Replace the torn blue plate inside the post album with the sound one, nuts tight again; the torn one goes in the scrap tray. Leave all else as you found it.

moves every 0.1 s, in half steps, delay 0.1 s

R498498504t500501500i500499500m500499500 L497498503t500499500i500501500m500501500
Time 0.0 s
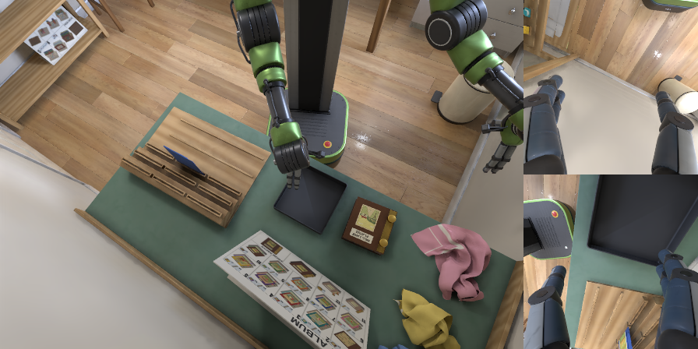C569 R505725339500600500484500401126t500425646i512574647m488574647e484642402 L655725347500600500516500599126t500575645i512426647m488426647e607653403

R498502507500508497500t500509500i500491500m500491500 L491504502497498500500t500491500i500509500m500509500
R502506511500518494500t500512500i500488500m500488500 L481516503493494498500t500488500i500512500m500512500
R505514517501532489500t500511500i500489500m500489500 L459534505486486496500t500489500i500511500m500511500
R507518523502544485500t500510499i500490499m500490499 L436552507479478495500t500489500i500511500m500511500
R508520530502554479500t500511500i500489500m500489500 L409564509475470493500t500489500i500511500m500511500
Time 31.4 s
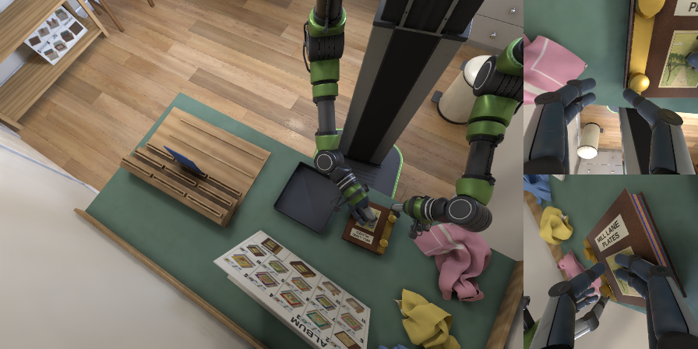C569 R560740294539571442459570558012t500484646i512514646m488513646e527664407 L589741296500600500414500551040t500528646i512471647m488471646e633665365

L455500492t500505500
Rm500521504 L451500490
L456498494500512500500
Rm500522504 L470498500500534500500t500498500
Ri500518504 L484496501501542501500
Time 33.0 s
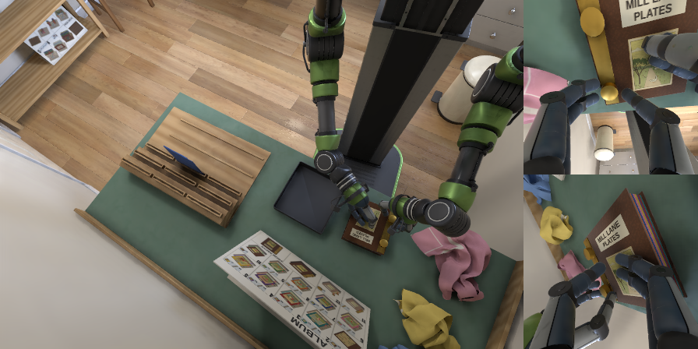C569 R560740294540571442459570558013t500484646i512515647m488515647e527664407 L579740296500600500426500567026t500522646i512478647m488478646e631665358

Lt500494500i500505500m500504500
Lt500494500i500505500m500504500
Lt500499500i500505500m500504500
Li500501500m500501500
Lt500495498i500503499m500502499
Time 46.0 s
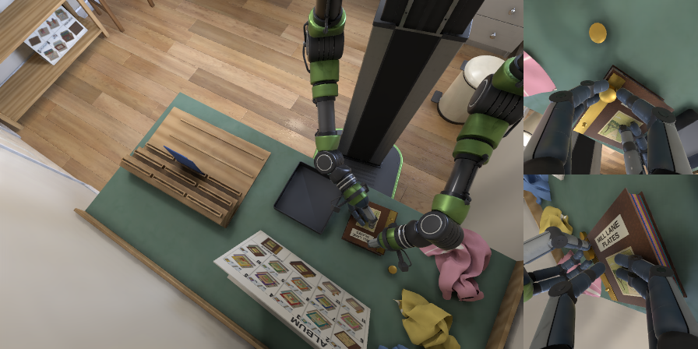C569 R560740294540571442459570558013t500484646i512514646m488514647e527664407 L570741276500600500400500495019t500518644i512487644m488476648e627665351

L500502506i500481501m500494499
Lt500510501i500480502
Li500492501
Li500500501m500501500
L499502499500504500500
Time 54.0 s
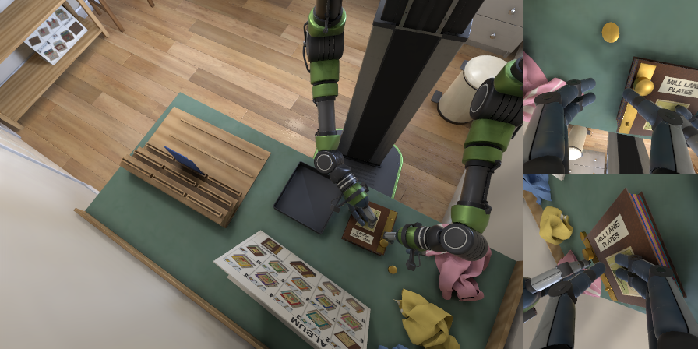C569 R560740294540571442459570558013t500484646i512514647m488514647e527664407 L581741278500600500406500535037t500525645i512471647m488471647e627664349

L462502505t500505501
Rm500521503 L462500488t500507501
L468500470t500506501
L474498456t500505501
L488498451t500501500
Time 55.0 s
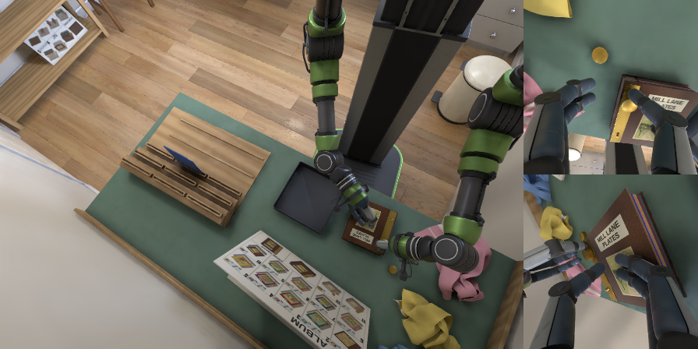C569 R560740294540571442459570558013t500484646i512514647m488514647e527664407 L578741269500600500406500535045t500533646i512471647m488471647e624663341

L537502526t500495499
L526502538t500497500
L508502544
L491502543
L477502534t500502501
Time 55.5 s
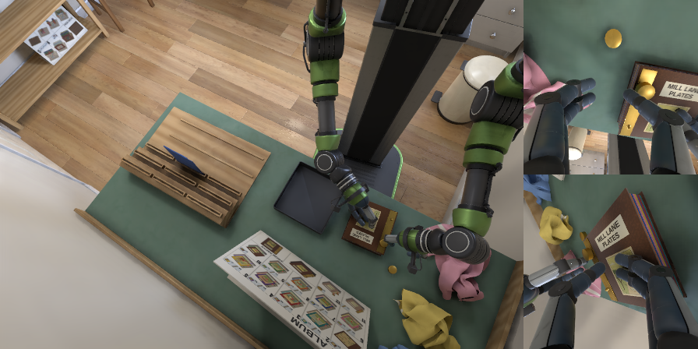C569 R560740294540571442459570558013t500484646i512514647m488514647e527664407 L582741277500600500406500535037t500525645i512471647m488471647e627664348

L468502521t500504501
L462502505t500506501
L461500487t500507501
L466500471t500506501
L475498458t500504500
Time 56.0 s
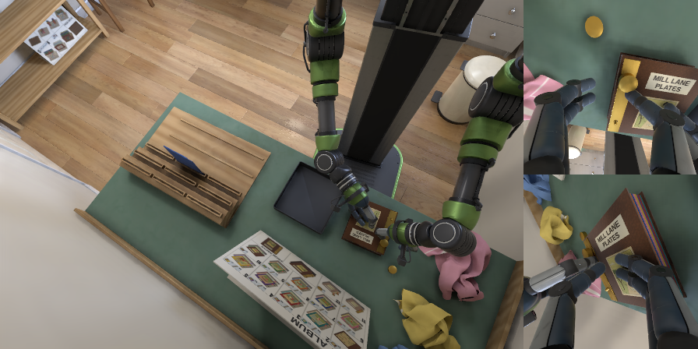C569 R560740294540571442459570558013t500484646i512514647m488514647e527664407 L576741278500600500407500536045t500533646i512471647m488471647e626664348

L488500451
L502500455t500498499
L517500463t500496500
L528500475t500495500
L525500486t500495500
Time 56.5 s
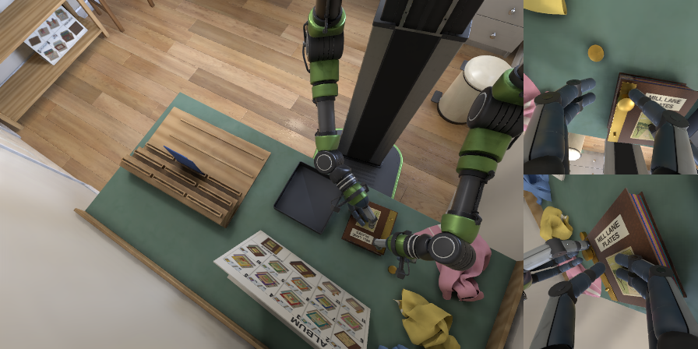C569 R560740294540571442459570558013t500484646i512514647m488514647e527664407 L577741270500600500406500535046t500534646i512471647m488471647e624663341

Lt500494499
Lt500495499
hold
hold
L514500506
Rm500522504 L528500513
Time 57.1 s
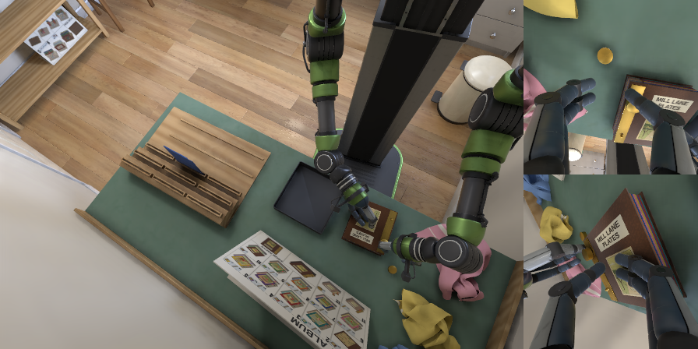C569 R560740294540571442459570558013t500484646i512514647m488514647e527664407 L578741269500600500406500535040t500529645i512471647m488471647e624663341

L533502527
L525502537t500501500
Rm500521503 L508502541500500500500t500503501
L491502541
L476502533t500504501
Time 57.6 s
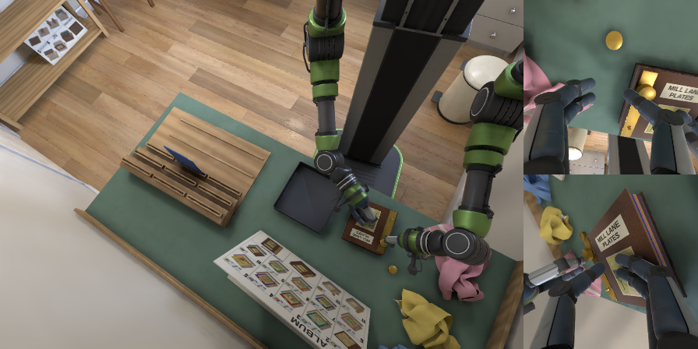C569 R560740294540571442459570558013t500484646i512514647m488515647e527664407 L583741275500600500406500535039t500527645i512471647m488471647e627664348

Ri500517503 L466502522t500505501
L462502505t500506501
L461500487t500506501
L468500470t500505500
L475500458
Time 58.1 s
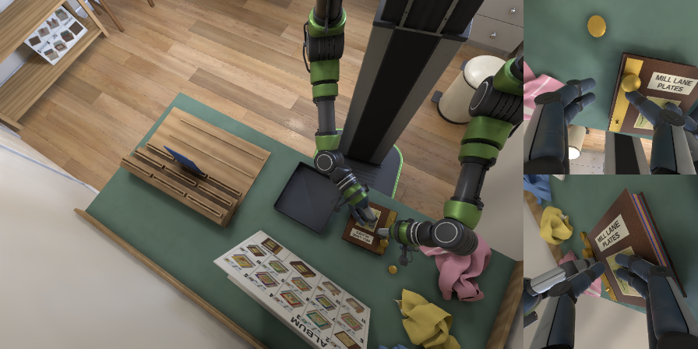C569 R560740294540571442459570558013t500484646i512514647m488514647e527664407 L577741279500600500406500535044t500532646i512471647m488471647e626664348

L488498454
L502498455t500497500
L517500463t500495500
L531500475t500494500
L539500492t500493499
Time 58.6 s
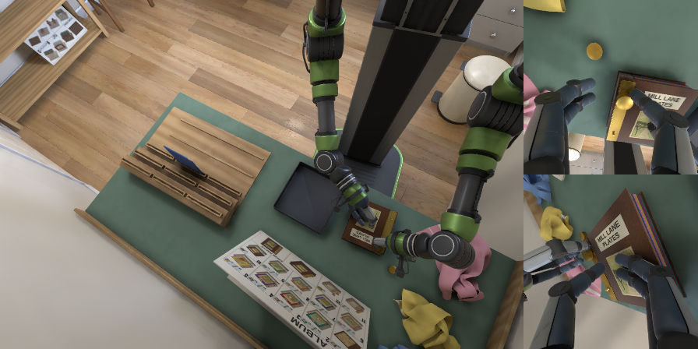C569 R560740294540571442459570558013t500484646i512514647m488514647e527664407 L576741270500600500406500535047t500535646i512471647m488471647e624663341

Rm500520503 L542502508t500493499
L537502526t500494499
L528502540t500497499
L509502546
L491502543t500501500
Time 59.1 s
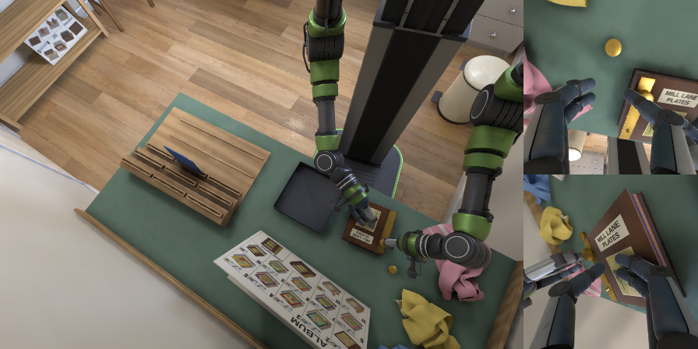C569 R560740294540571442459570558013t500484646i512514647m488514647e527664407 L583741274500600500406500535039t500527645i512471647m488471647e627664347

L476502533t500502501
L466502520t500503501
L463502504t500505501
L462500488t500506501
L469500472t500505501
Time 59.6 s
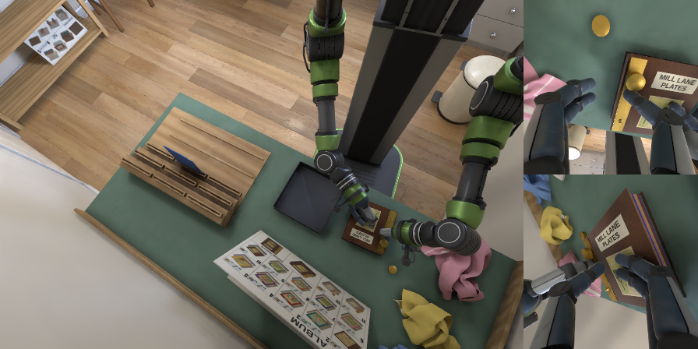C569 R560740294540571442459570558013t500484646i512514647m488514647e527664407 L577741279500600500406500535043t500531645i512471647m488471647e627664349

L477500459
L491500454t500499500
L504502456t500497500
Ri500516503 L519500464t500496500
L531502478t500495499
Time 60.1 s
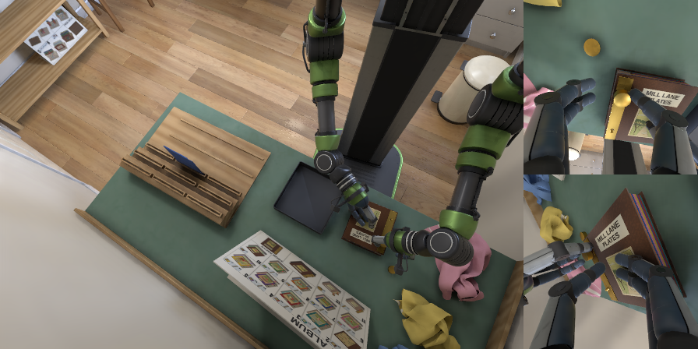C569 R560740294540571442459570558013t500484646i512514647m488514647e527664407 L575741271500600500406500535046t500534646i512471647m488471647e624663342

L539500492t500495499
L542502508t500495499
L537502526
L525502537
L508500541t500501500
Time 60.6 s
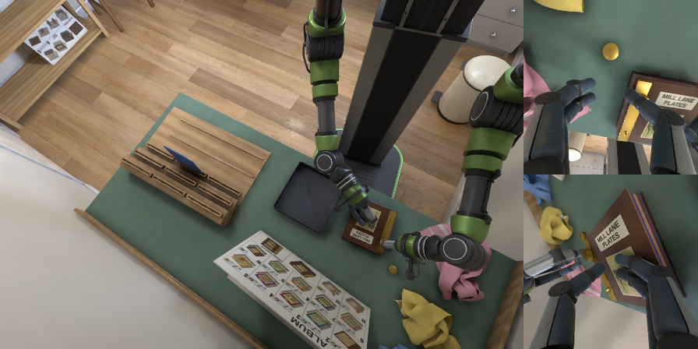C569 R560740294540571442459570558013t500484646i512514647m488514647e527664407 L582741272500600500406500535039t500527645i512471647m488471647e626664345

L491500541t500502500
L476502533
L468502521t500503501
L463502504
L461500490t500503501
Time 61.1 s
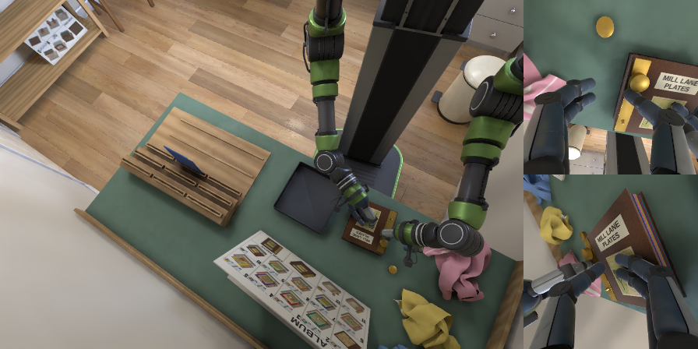C569 R560740294540571442459570558013t500484646i512514647m488514647e527664407 L580741279500600499406500535041t500529645i512471647m488471647e627664350

L457500485t500502500
L456500484500502500500
L465498491500522500500
L479496498501540501500t500499500
L490496501501540501500
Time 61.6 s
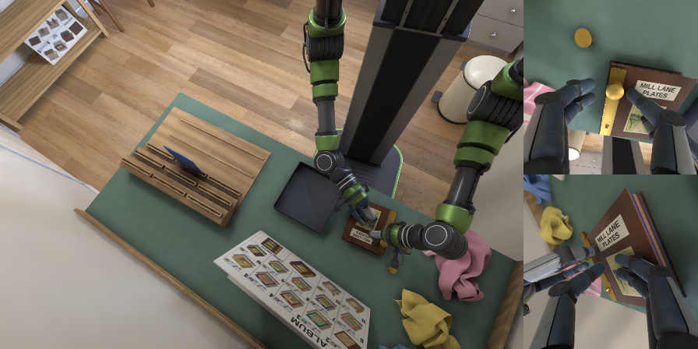C569 R560740294540571442459570558013t500484646i512514647m488514647e527664407 L572741277500600499409501541043t500531646i512471647m488471647e624664344

hold
hold
hold
hold
L500504497500478500500
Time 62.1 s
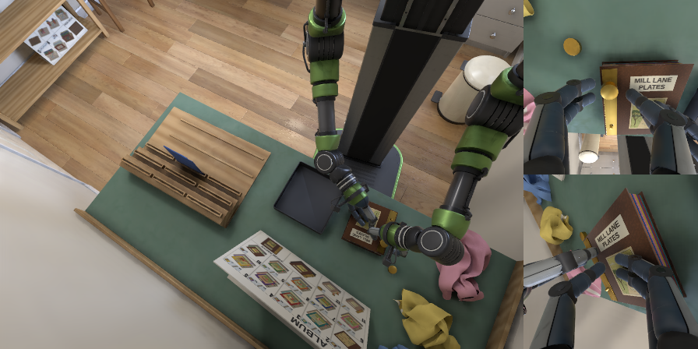C569 R560740294540571442459570558013t500484646i512514647m488514647e527664407 L571741277500600500416500554042t500530646i512471647m488471647e623663342

L502506493500460500500
L509506483500462500500
L516504472
L522502464
L525502462
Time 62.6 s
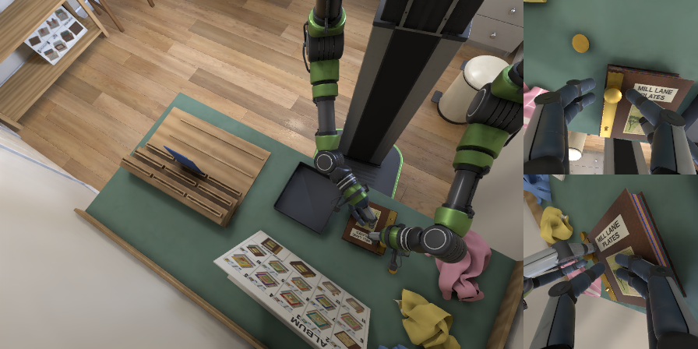C569 R560740294540571442459570558013t500484646i512514647m488514647e527664407 L572741275500600500407500537042t500530646i512471647m488471647e624663343

L527500467
L534500478
L540500494
L542502508
L536502524
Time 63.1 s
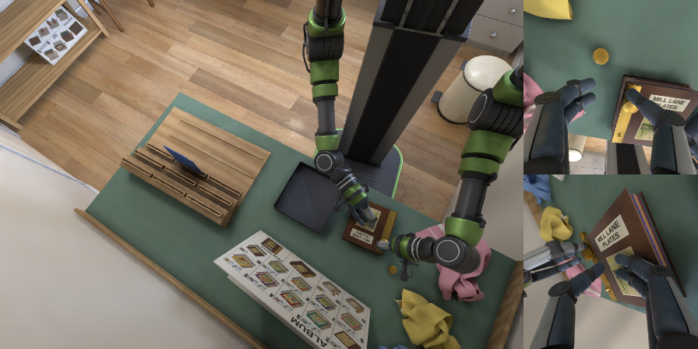C569 R560740294540571442459570558013t500484646i512514647m488514647e527664407 L579741269499600500407500536042t500530646i512471647m488471647e625663341

L525502537
L506502543t500502500
L491502543t500503500
L474502534
L465502521t500504500
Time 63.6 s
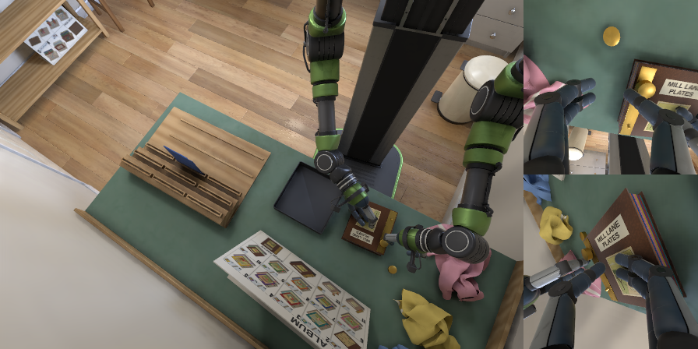C569 R560740294540571442459570558013t500484646i512514647m488514647e527664407 L582741277500600500407500537039t500527645i512471647m488471647e627664349

L460500504t500504501
L462500488t500504501
L467500473
L476500462500498500500
L488500457t500498500
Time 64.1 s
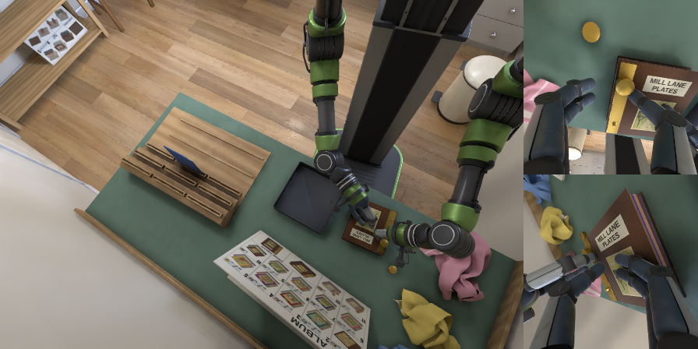C569 R560740294540571442459570558013t500484646i512514647m488514647e527664407 L575741277500600500407500537046t500534646i512471647m488471647e625664345

L502500458t500497499
L517500465t500496499
L530500476t500496499
L537502493
L541502506t500497500
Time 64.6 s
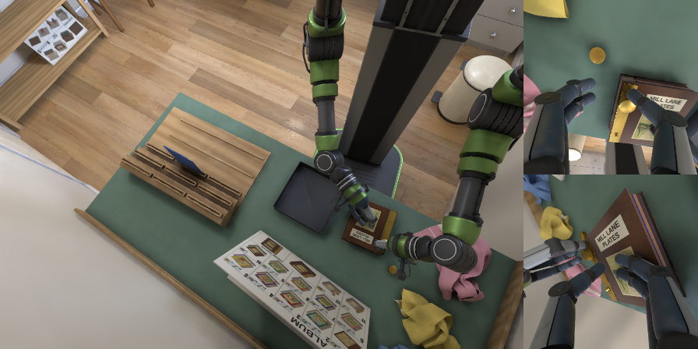C569 R560740294540571442459570558013t500484646i512514647m488514647e527664407 L577741269500600500407500536043t500531645i512471647m488471647e624663341

L536502524t500498500
L525502537
L508500541
L491500541t500503501
L476500533
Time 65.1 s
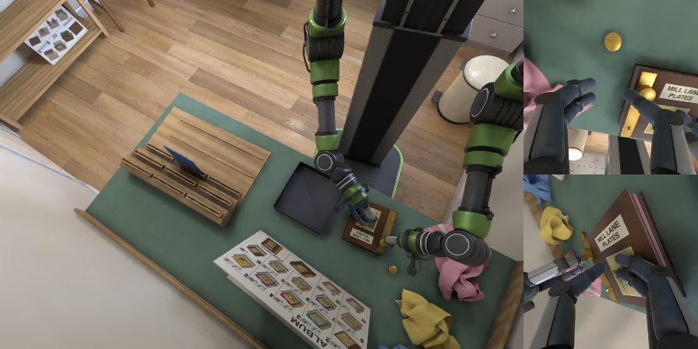C569 R560740294540571442459570558013t500484646i512514647m488514647e527664407 L582741276500600500407500536038t500527645i512471647m488471647e627664348

L466502522t500504501
L462502505t500505501
L462502488
L469500472t500503500
L477500459
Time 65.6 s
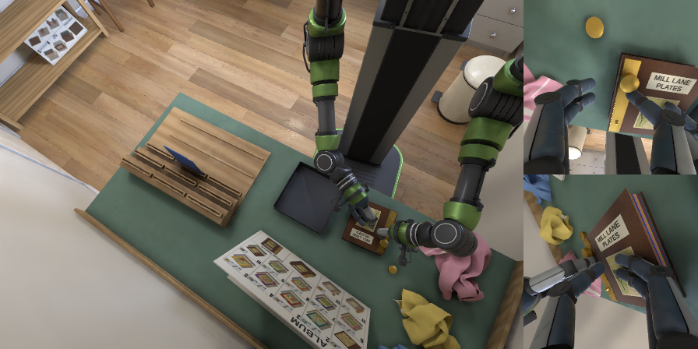C569 R560740294540571442459570558013t500484646i512514647m488514647e527664407 L576741278500600500407500537044t500532646i512471647m488471647e626664347

L490500456
L502500458t500497500
L517500465t500496499
L530500476t500496499
Rm500520504 L537502493t500496499
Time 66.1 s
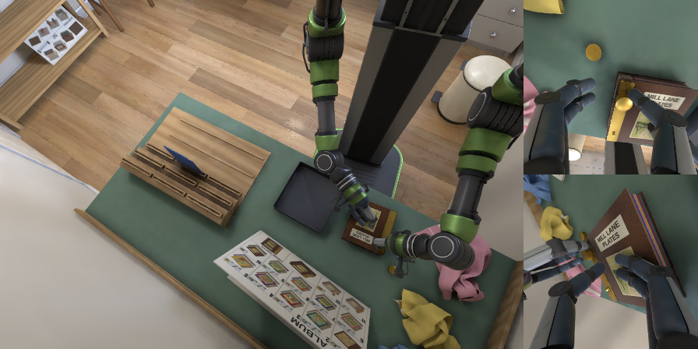C569 R560740294540571442459570558013t500484646i512514647m488514647e527664407 L576741270500600500407500536045t500533646i512471647m488471647e624663340

L541502506t500496500
L534502523
Ri500516503 L525502537
L508500541t500502500
Rm500520503 L494500541
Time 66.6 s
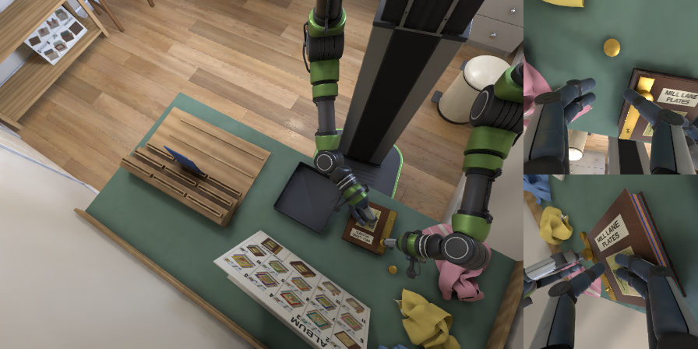C569 R560740294540571442459570558013t500484646i512514647m488514647e527664407 L583741273500600500407500536039t500527645i512471647m488471647e627664346

L489502529t500504501
L491502514t500504501
Lt500504501
hold
hold
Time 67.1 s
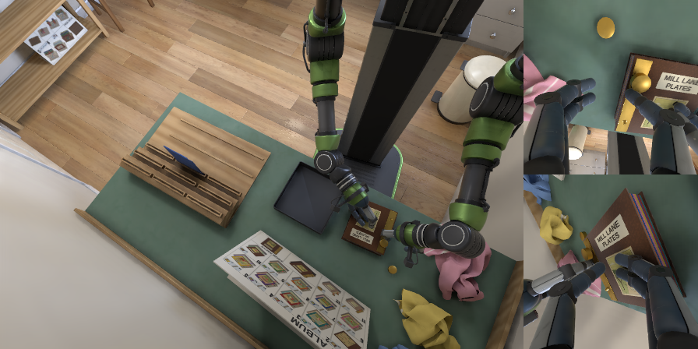C569 R560740294540571442459570558013t500484646i512514647m488514647e527664407 L581741278500600500407500536042t500530646i512471647m488471647e627664349

Lt500502500
hold
hold
hold
hold
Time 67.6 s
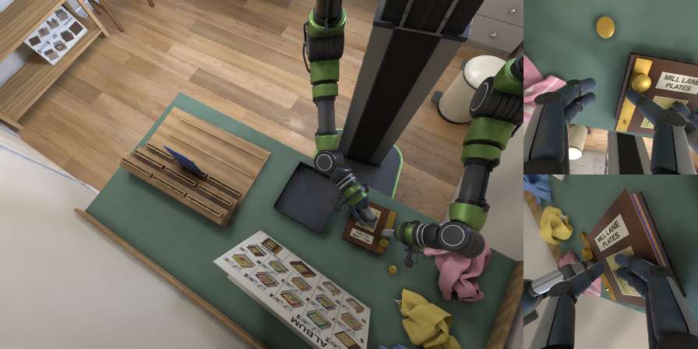C569 R560740294540571442459570558013t500484646i512514647m488514647e527664407 L581741278500600500407500536043t500531646i512471647m488471647e627664349

L486500502
L474500504500498500500
L465500500t500501500
L464502490t500499500
L457502485
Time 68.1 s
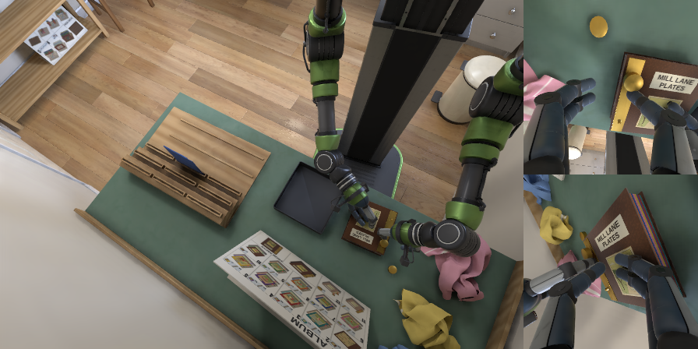C569 R560740294540571442459570558013t500484646i512514647m488514647e527664407 L577741279500600500407500536044t500533646i512471647m488471647e626664348

L455500486500502500500
L464500492500512500500
Rm500520502 L479498498500522500500
L492498500500530500500
L496496501500532500500
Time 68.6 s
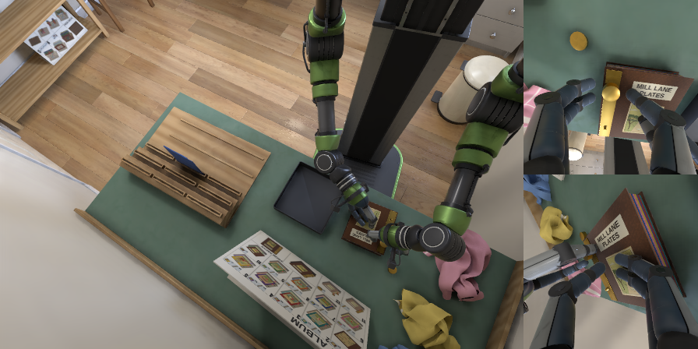C569 R560740294540571442459570558013t500484646i512514647m488513646e527664407 L571741277500600500410500543043t500531646i512471647m488471647e623663344

Ri500517503 L497498500500524500500
Rm500521504
hold
hold
Rm500521504
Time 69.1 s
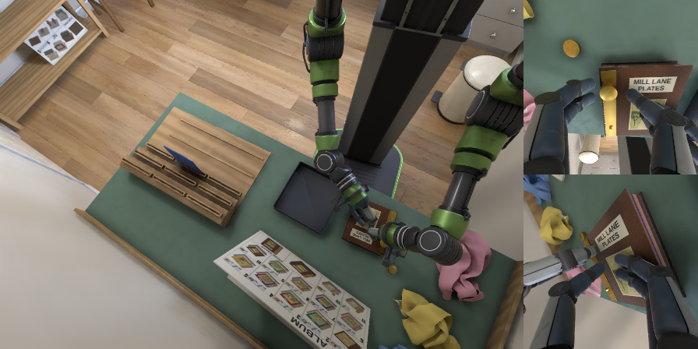C569 R560740294540571442459570558013t500484646i512514647m488514646e527664407 L570741277500600500416500554043t500531646i512471647m488471647e623663342

hold
Lt500495500i500505500m500505500
Rm500522504
Lt500495500i500505500m500505500
Lt500495500i500505500m500505500
Lt500495500i500505500m500505500
Ri500518504 Lt500495500i500505500m500505500
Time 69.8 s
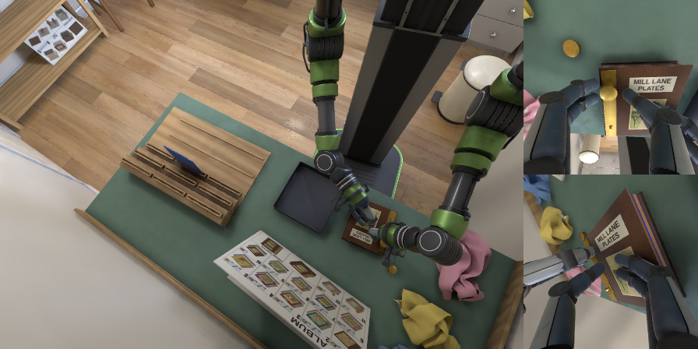C569 R560740294540571442459570558013t500484646i512514647m488514647e527664407 L570741277500600500416500554030t500524646i512477647m488477647e623663342

Lt500495500i500505500m500505500
Lt500495500i500505500m500505500
Ri500517503 Lt500495500i500505500m500505500
Lt500495500i500505500m500500499
Rm500521503 Lt500497499i500502499m500503499
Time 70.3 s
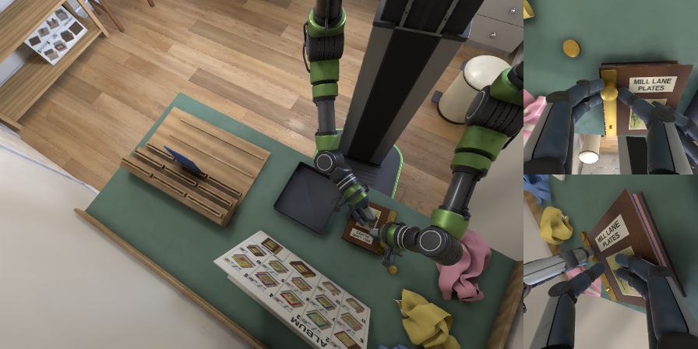C569 R560740294540571442459570558014t500484646i512515647m488514647e527664407 L570741277500600500416500554018t500518646i512483647m488482647e623663342

Lt500494497i500504498m500506498
L501500499500492500500t500492496i500506497m500508497
L501500499500478500500t500494497i500505498m500506498
L500500497500464500500t500494498m500506498
Ri500516502 L499500499501456501500
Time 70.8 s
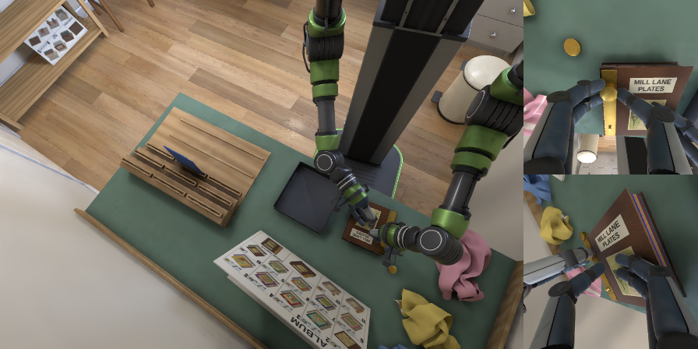C569 R560740294540571442459570558013t500484646i512515647m488514647e527664407 L570741277500600500412500548016t500516645i512484646m488483646e623663344

L499498499501452501500
L499496499500452500500
Rm500521503 L499492499500460500500
L499488499
L500482500500488500500
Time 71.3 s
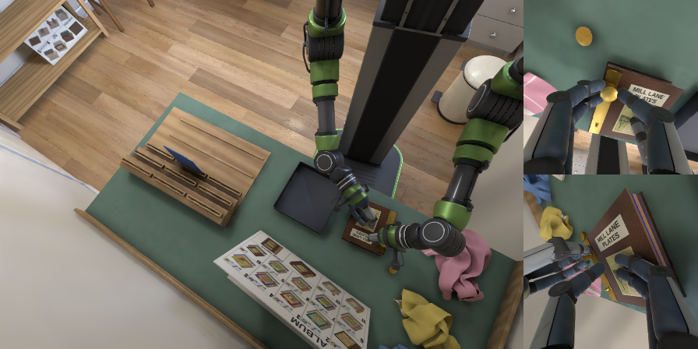C569 R560740294540571442459570558013t500484646i512514646m488514647e527664407 L570740277500600500402500518016t500517645i512484646m488483646e626664348

L500476497
L501474499
L501476499
Ri500518504 L500484500
hold
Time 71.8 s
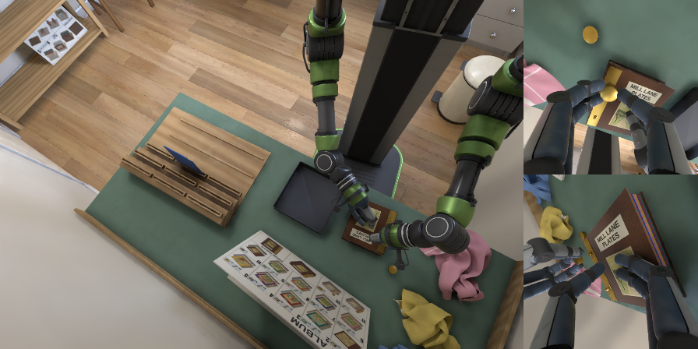C569 R560740294540571442459570558013t500484646i512514646m488514647e527664407 L570735277500600500401500515016t500517645i512484646m488483646e626664350

hold
hold
L488498484500502500500
L475500466500506500500
Ri500517503 L462508440
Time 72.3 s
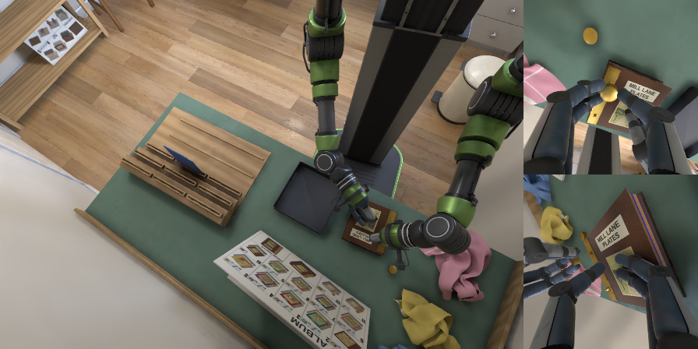C569 R560740294540571442459570558013t500484646i512514647m488514647e527664407 L568734274500600500401500517016t500517645i512484646m488483646e625664347

L456516424500506500500
L460520429
L469522445t500493497i500506498m500506498
L475526463500498500500t500492497m500507498
L476532473t500491497i500507498m500508498
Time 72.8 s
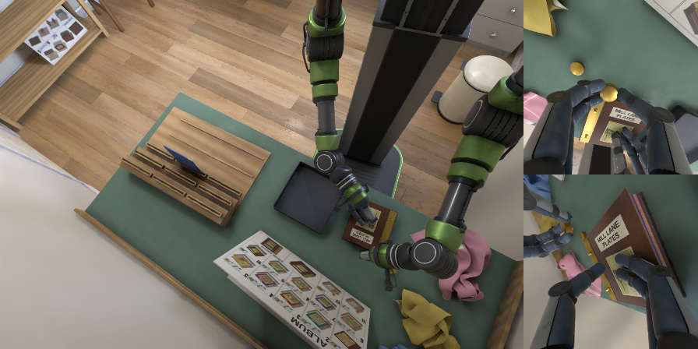C569 R560740294540571442459570558013t500484646i512514647m488514647e527664407 L561738263500600500402500519015t500516645i512484646m488483646e617660333

Rm500521504 L477542475500496500500
L480550475499494501500
L488548481
L495540488
L499532496
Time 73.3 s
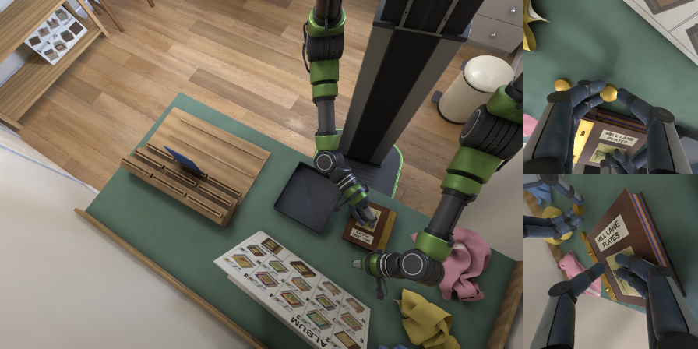C569 R560740294540571442459570558013t500484646i512514647m488514647e527664407 L558747259500600500401500516015t500516645i512484646m488484647e613657325

L500528497
Rm500521503 L501520501
hold
hold
hold
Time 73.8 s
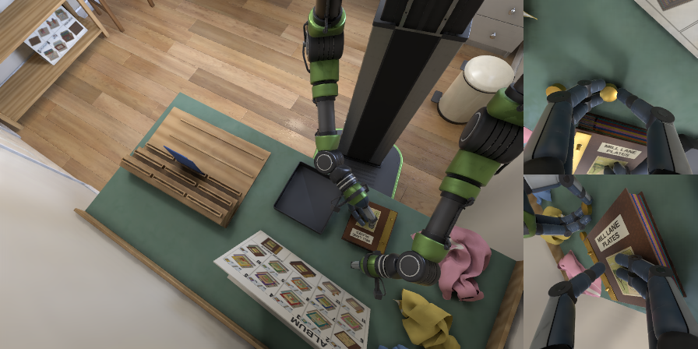C569 R560740294540571442459570558013t500484646i512514647m488514647e527664407 L558751259500600500401500515015t500516645i512484646m488484647e612656323

R500516508 Lt500494498i500505498m500506498
R500502508 Lt500498499i500502499m500502499
R500488508m500520503 Lt500501500i500499500m500499500
R498474507i500514502 Lt500502500i500498500m500497500
R498462507m500514502 Lt500503500i500496500m500496500
R500454506i500505500m500508501 L500498503t500504500i500495500m500495500
